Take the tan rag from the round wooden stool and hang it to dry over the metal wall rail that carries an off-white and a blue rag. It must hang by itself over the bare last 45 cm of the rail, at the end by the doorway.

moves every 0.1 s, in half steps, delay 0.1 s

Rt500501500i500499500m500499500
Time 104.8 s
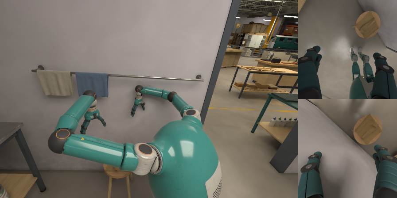C526 R488677531500600500431500428126t500425646i512574647m488574647e562627520 L425648426500600501569500572126t500575645i512426647m488426647e424602352

R497504492500498502500t500509500i500491500m500491500
R490508481500494502500t500512500i500488500m500488500
R483518468498488504500t500511500i500489500m500489500
R473528453499482508500t500508499i500490499m500490499
R466538443497476510500t500507500i500489500m500489500
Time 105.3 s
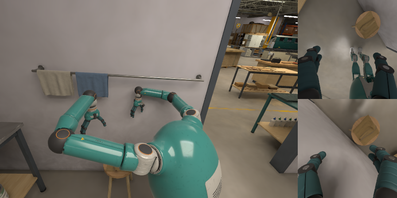C526 R485680526498600499436498423107t500437646i512561647m488561647e561628519 L425648426500600501569500572126t500575645i512426647m488426647e424602352

R461546440497470512500t500506500i500489500m500489500
R458554442497468512500t500506500i500488500m500488500
R459556450497468512500t500507500i500489500m500489500
R460560460497468514500t500508500i500489500m500489500
R461564470497468514500t500508500i500488500m500488500
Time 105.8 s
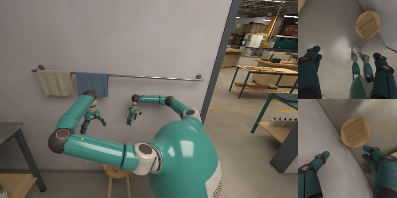C526 R474693511487599495461490409081t500447646i512545647m488545647e557637518 L425648426500600500569500572126t500575645i512426647m488426647e424602352

R462568480496468515500t500509500i500488500m500488500
R463570488496468515500t500509500i500488500m500488500
R468566497497470512500t500509500i500488500m500488500
R472562505497474510500t500510500i500488500m500488500
R479550508499480508500t500512500i500494500m500494500
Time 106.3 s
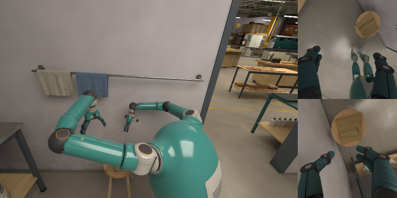C526 R464712507478597487491484402051t500460646i512528647m488528647e552648514 L425648426500600500569500572126t500575645i512426647m488426647e424602352

R485536506499486506500t500512500i500495500m500495500
R490520503498492504500t500513500
Rt500504499i500495499m500495499
Rt500510496i500490497m500490497
R500500502t500504499i500498499m500498499
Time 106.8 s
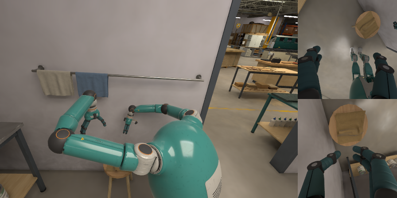C526 R461718508476596483500483402028t500475645i512520647m488520647e550653511 L425648426500600501569500572126t500575645i512426647m488426647e424602352

Rt500502501i500503501m500503501
R500500500t500499502
R502508498 L500508500e496512502
R502522498e501520506 L498522502498500498500e489536507
R504540498500500498500e501538512 L498538500e483560510
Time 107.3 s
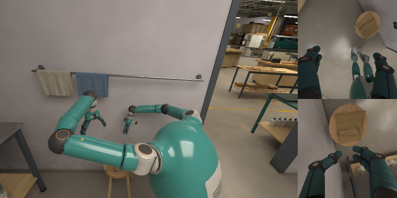C526 R462720508476596483500483401026t500478646i512521647m488521647e550653511 L425649426500600500569500572126t500575645i512426647m488426647e424603352

R502546500e500550516 L498544502e481572508
R502552500e502556516 L500550500e481578508
R498544500e499552514 L500546500500500500500e485570506
R498538500e499550512 L502542500e486562505
R498534502e501546512 L502536500e488558505
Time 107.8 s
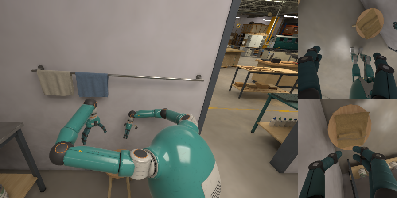C526 R462734508477596483500483402026t500478646i512521647m488521647e550667514 L424662426501600499569500573126t500575645i512426647m488426647e419622354

R498534502e501546510 L500536500e490556505
R500536502e501546508 L500536500e490556505
R500534500e501542508 L500532500e492550505
R500534500e501542508 L500534500e492550505
R498536500e501544506 L500536500e492552505
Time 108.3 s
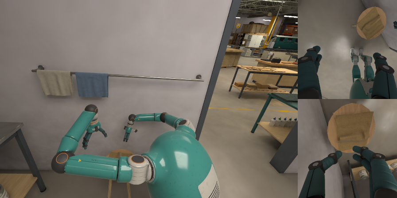C526 R462743508476596483500483402026t500478646i512521647m488521647e550679517 L424672426501600499569500572126t500575645i512426647m488426647e416637356

R498536502e501544506 L500538500e492552505
R498536502e501546506 L500540500500500502500e492554505
R498536502500500502500e503548506 L502538500e492556505
R498530500e503544506 L502530500e493554509
R498518500e500532504 L500520500500500500500e495542509
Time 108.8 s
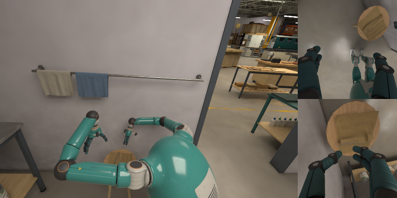C526 R461754509476596483500483402026t500478646i512521647m488521647e551692519 L425683426500600500569500572126t500575645i512426647m488426647e414652358

Re500516502 L500508500e496524504
R500500502
R502502502502500500500 L500500500500500500500
L500502500
hold
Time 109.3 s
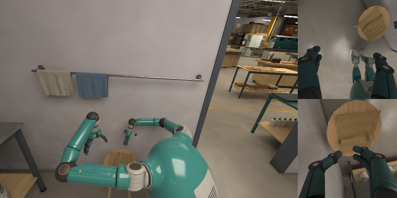C526 R461755509475596484500484401026t500478646i512521647m488521647e551696519 L425684426500600500569500573126t500575645i512426647m488426647e414657359

R498504500
R494514501
R488528499
R478548500498498500500
R470562501
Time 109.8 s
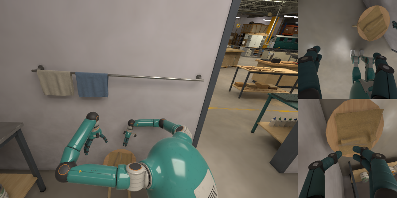C526 R459759509476596484501483401026t500478646i512521647m488521647e549697518 L425684426500600500569500573126t500575645i512426647m488426647e414657359

R462578502500498500500
R460586502500498500500
R466582502
R476574503
R486566501
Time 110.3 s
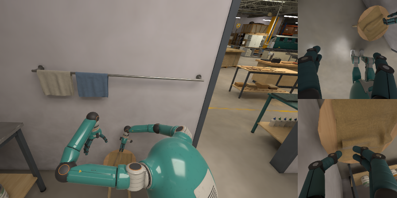C526 R450780509476596482502482402026t500478646i512521647m488521647e537705508 L425684426500600500569500573126t500575645i512426647m488426647e414657359

R494558501
R498544500
R500532500
R500524498
R500518500
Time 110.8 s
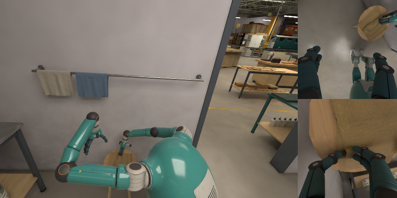C526 R449793510476596483502483402026t500478646i512521647m488521647e531710501 L425684426500600500569500573126t500575645i512426647m488426647e414657359

R500512500
hold
R502510496
Rt500496502
Rt500501502i500495500m500495500
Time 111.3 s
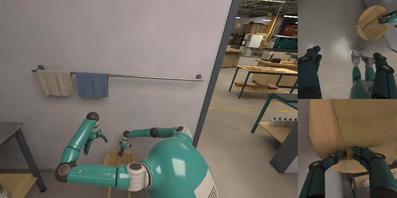C526 R449793510476596484502484401024t500480644i512521647m488521647e530710500 L425684426500600500569500573126t500575645i512426647m488426647e414657359

R501506492t500502502i500494500m500494500
R503504486t500503501
R503504488t500505500i500494499m500494499
Rt500505500i500494500m500494500
Rt500505500i500494500m500494500
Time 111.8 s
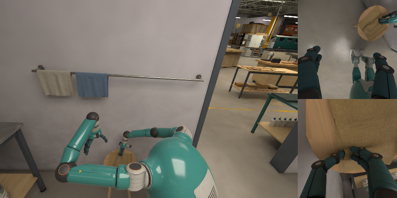C526 R449793509476596484502484401012t500485645i512514647m488514647e531710500 L425684426500600500569500573126t500575645i512426647m488426647e414657359

Rt500504500i500495500m500495500
Rt500504501i500494500m500494500
Rt500504501i500494500m500494500
Rt500505500i500494500m500494500
Rt500506499i500493499m500494499
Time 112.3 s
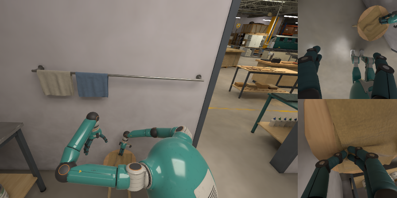C526 R449793508476596483502483401000t500491646i512508648m488506647e531710500 L425684426500600500569500573126t500575645i512426647m488426647e414657359

Rt500507499i500493499m500494499
Ri500498499m500495499
Rt500511495i500490496m500490496
R500502500t500521488i500481491m500481491
R500488498t500529481i500475486m500475486
R500470498t500528482
R500446496i500477487
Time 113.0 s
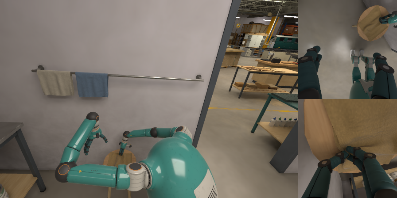C526 R449792508476596483502483401000t500495646i512504647m488504648e531710501 L425684426500600500569500573126t500575645i512426647m488426647e414657359

R499424492502498500500
R497408490
R497398488502500502500
R497396486502500502500
R496394484502500500500
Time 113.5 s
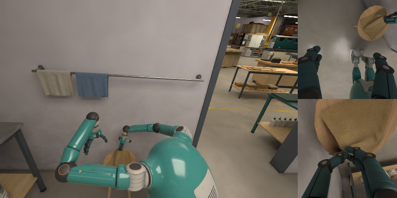C526 R448771506475596484503485401000t500495646i512504647m488503648e536702510 L425684426500600500569500573126t500575645i512426647m488426647e414657359

R496396482502500500500
R494394483502500500500
R494398481502498500500
R494396479504498500500
R493396475
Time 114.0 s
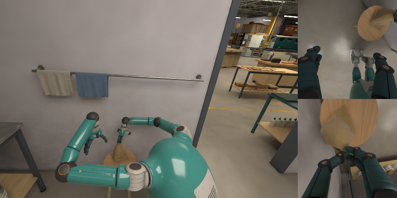C526 R447743501475596487503487401000t500495646i512504647m488503648e536690515 L425684426500600500569500573126t500575645i512426647m488426647e414657359

R493398475502500502500
R493400475504500502500
R493400473
R491408471504500500500
R493422475
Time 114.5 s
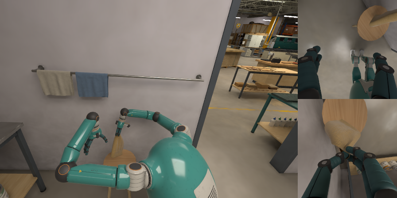C526 R445715494474596490503491401000t500495646i512504647m488503647e531677515 L425684426500600500569500573126t500575645i512426647m488426647e414657359

R494442483502500500500
R495460488
R497480492
hold
hold
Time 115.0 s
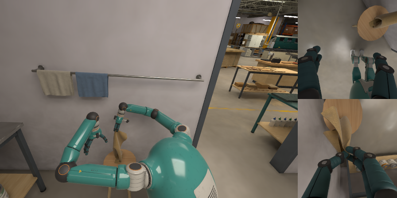C526 R443700490474596492503492400000t500495646i512504647m488503647e527669513 L425684426500600500569500573126t500575645i512426647m488426647e414657359

hold
hold
hold
hold
hold
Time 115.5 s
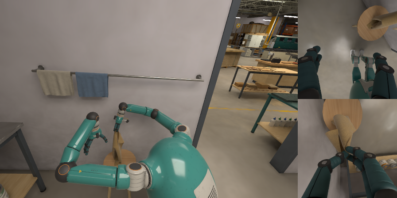C526 R443700490474596492503492400000t500495646i512504647m488503647e527669513 L425684426500600500569500573126t500575645i512426647m488426647e414657359

hold
hold
hold
hold
hold
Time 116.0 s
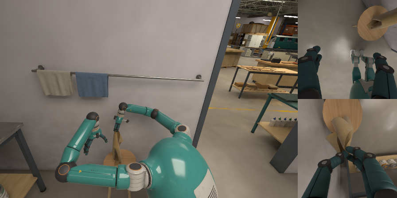C526 R443700490474596492503492400000t500495646i512504647m488503647e527669513 L425684426500600500569500573126t500575645i512426647m488426647e414657359

hold
hold
hold
hold
hold
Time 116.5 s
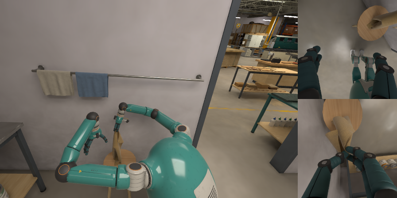C526 R443700490474596492503492400000t500495646i512504647m488503647e527669513 L425684426500600500569500573126t500575645i512426647m488426647e414657359

hold
hold
hold
hold
hold
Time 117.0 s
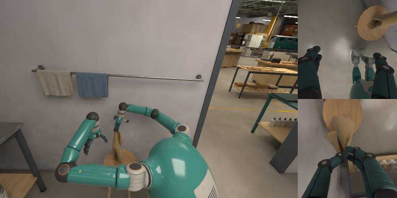C526 R443700490474596492503492400000t500495646i512504647m488503647e527669513 L425684426500600500569500573126t500575645i512426647m488426647e414657359

R500492500502500502500e502494500 L500494500e500498500
R500480500e502482498 L500482500e502490502
R502468500e504468496 L500470500e502478502
R502460500e504456496 L500460500502500502500e504466500
R500450500e501450494 L500450500e504460502
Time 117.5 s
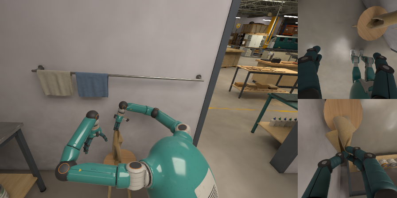C526 R443697490474596493503493400000t500495646i512504647m488503647e527665513 L425681426500600500569500572126t500575645i512426647m488426647e414655360

R500444500e501446494 L500444498e504456504
R498452500e501452494 L500454500e504460502
R500466500e504462496 L502466500e504466500
R500470500e504466496 L500470500e504468500
R500468500e503466494 L500468500e504468500
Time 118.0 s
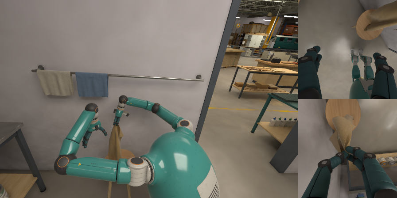C526 R443683490474596493503493400000t500495646i512504647m488503647e528652511 L425668426499600501569499572126t500575645i512426647m488426647e415644360

R500462498502500502500e505458493 L500462500e506464499
R500458498e505454491 L500460500e506458497
R500458500e505452491 L500458498e508456497
R500460500e505452491 L500460498500500502500e508460497
R502466500e507458491 L502466500e508464495
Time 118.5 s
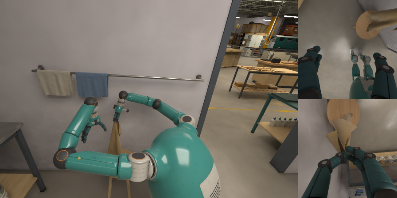C526 R443672490473596494503494400000t500495646i512504647m488503647e529640509 L425657426499600501569500572126t500575645i512426647m488426647e417633359

R500462500e507454487 L502464500e510460495
R500456500e506446485 L500456500e512454495
R500458498e508448483 L500458500e514456495
R500460500e508448481 L500460500e514456495
R500460500e508448479 L500462500e515458494
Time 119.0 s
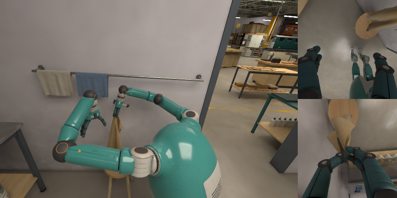C526 R444662490473596494503494400000t500495646i512504647m488503647e530627506 L425646426498600502569500573126t500575645i512426647m488426647e419622359

R500468498e509452475 L500468500e517462494
R500476500e509452469 L500474500e519466494
R500486500498498498500e508458463 L498484500500500498500e523468493
R500502502e503478474 L498500502e516488500
R498514500498500498500e499498490 L498510502498500498500
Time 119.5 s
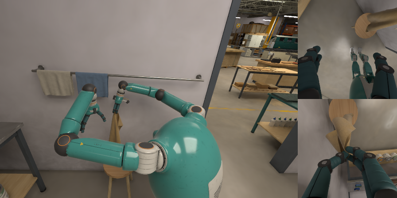C526 R444653490473596493503494400000t500495646i512504647m488503647e532613498 L425637426499600502569500572126t500575645i512426647m488426647e425611357

L498510502
R498492502
hold
hold
hold
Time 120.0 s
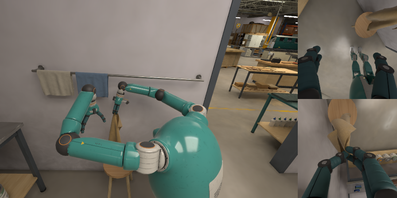C526 R443655490474596492503493400000t500495646i512504647m488503647e532613497 L425639426500600500569500572126t500575645i512426647m488426647e425612358

hold
hold
hold
hold
hold
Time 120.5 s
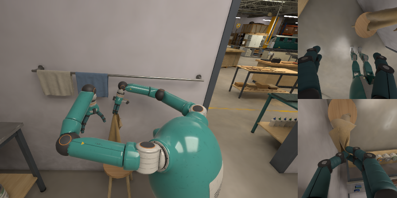C526 R443655490474596492503493400000t500495646i512504647m488503647e532613497 L425639426500600500569500572126t500575645i512426647m488426647e425612358

hold
hold
hold
hold
hold
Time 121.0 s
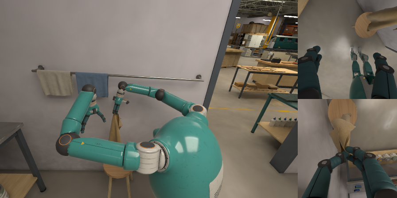C526 R443655490474596492503493400000t500495646i512504647m488503647e532613497 L425639426500600501569500572126t500575645i512426647m488426647e425612358

hold
hold
hold
hold
hold
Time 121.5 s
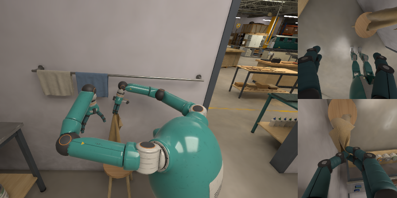C526 R443655490474596492503493400000t500495646i512504647m488503647e532613497 L425639426500600501569500572126t500575645i512426647m488426647e425612358

hold
hold
hold
hold
hold
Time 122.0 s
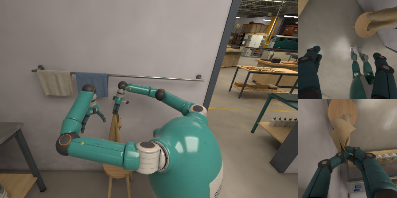C526 R443655490474596492503493400000t500495646i512504647m488503647e532613497 L425639426500600501569500572126t500575645i512426647m488426647e425612358

hold
hold
hold
R500496500
R496484498504500502500
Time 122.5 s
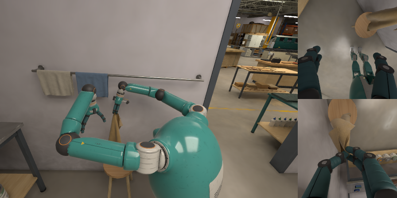C526 R443655490474596492503493400000t500495646i512504647m488503647e532613497 L425639426500600501569500572126t500575645i512426647m488426647e425612358

R492466497510500503500
R487442495519500504500
R487420493523502506500
R491402491529502509500
R499394492533502509500
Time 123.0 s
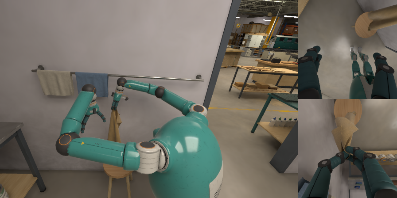C526 R441643489471596504503505400000t500495646i512504647m488503647e531605494 L425639426500600501569500572126t500575645i512426647m488426647e425612358

R512392495533502509500
R521390494533500509500
R533394492535500508500
R542396494535502508500
R548402495533502509500
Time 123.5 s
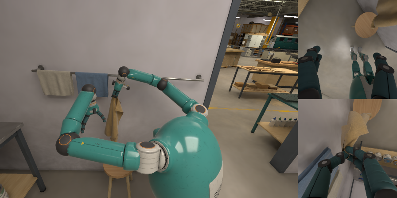C526 R445613488464587533500536407000t500495646i512504647m488503647e534587491 L425639426500600501569500572126t500575645i512426647m488426647e425612358

R554406496531500507500
R560410496531500507500 L500500500
R564410495531500507500e554434494
R570414495529502505500e563424487
R574416496529502505500e573426486
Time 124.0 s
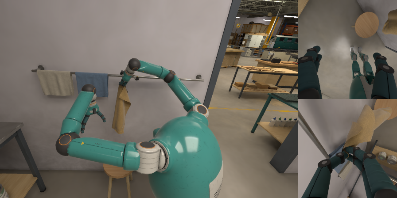C526 R460587487458570557497562422000t500495646i512504647m488503647e545571490 L425639426500600501569500572126t500575645i512426647m488426647e425612358

R574424498529500505500e575434486
R576422498529500505500e577442484 Le500496498
R580424498527502505500e580446479
R582430497526502503500t500526483e573462486
R582424495527500505500e571472490
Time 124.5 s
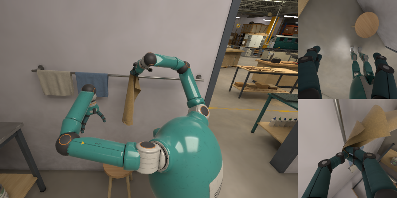C526 R481565487456550574492580441000t500496645i512504647m488503647e566554486 L425639426500600500569500572126t500575645i512426647m488426647e425612358

R582428499524500503500
R585428501524502503500
R582428499527502505500
R580428500527502505500
R581426502527502505500
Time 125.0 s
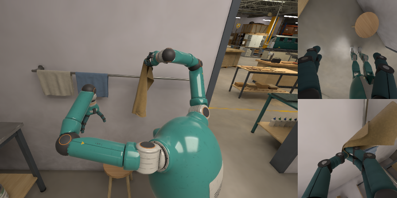C526 R503544486454529584488592462000t500496645i512503647m488503647e585549485 L425639426500600501569500572126t500575645i512426647m488426647e425611358

R581426502527500505500
R581426502527500505500
R581424504529502505500
R577424506529502505500
R575422506529502505500e539518510
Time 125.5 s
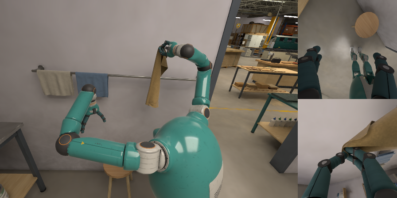C526 R525523487454504588484598487000t500496645i512503647m488503647e601550485 L425639426500600501569500572126t500575645i512426647m488426647e425611358

R573418508529502505500e526522517
R570418513527502505500e520522518
R564414515529500507500e518522516
R555410522531500507500e516520514
R544408534531502507500e510520517
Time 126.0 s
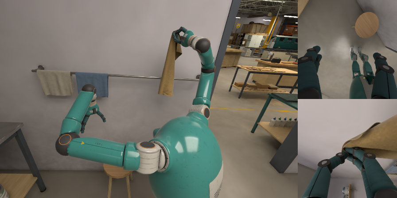C526 R545500490454479586479597512000t500496645i512503647m488503647e609555488 L425639426500600501569500572126t500575645i512426647m488426647e425611358

R532418555527502505500e505526524
R524434578525500505500e511536527
R520450594521500504500e523542526
R519464603519500504500
R517476605514500503500
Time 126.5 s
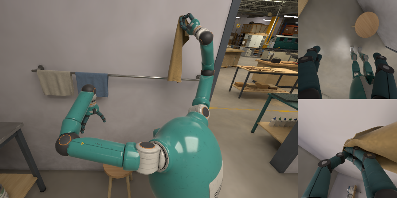C526 R554480507456458579476591535000t500496645i512503647m488503647e612563494 L425639426500600500569500572126t500575645i512426647m488426647e425612358

R513488607512500503500
R511492601510500503500
R507498590508500501500
R507500568
R507500544
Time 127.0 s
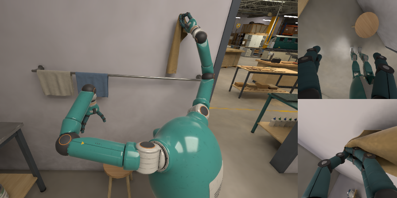C526 R558476534457449574474586544000t500496645i512503647m488503647e617572498 L425639426500600501569500572126t500575645i512426647m488426647e425612358

R502500520502500500500
R499500506
hold
hold
hold
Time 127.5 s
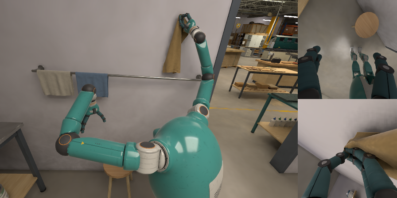C526 R559476540457447574474585546000t500496645i512503647m488503647e618573499 L425639426500600501569500572126t500575645i512426647m488426647e425611358

hold
hold
hold
hold
hold
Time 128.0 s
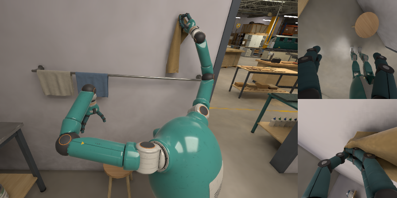C526 R559476540458448574474585546000t500496645i512503647m488503647e618573499 L425639426500600501569500572126t500575645i512426647m488426647e425611358

hold
hold
hold
hold
hold
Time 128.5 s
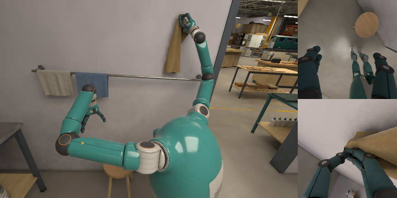C526 R559476540457448574474585546000t500496645i512503647m488503647e618573499 L425639426500600501569500572126t500575645i512426647m488426647e425611358

hold
hold
hold
hold
hold
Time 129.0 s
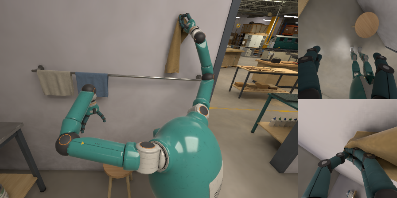C526 R559476540457448574474585546000t500496645i512503647m488503647e618573499 L425639426500600501569500572126t500575645i512426647m488426647e425611358

hold
hold
hold
hold
hold
